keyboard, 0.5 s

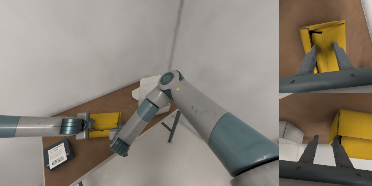R -107 612 446, -9 57 82, -99 -1 -11, 40. L -303 594 428, -7 80 60, -8 -60 79, 45. Base. Camera 704, 0 61 79, 100 0 0

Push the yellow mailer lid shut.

L> a1 f9 s4 k18 e1 l2 z15
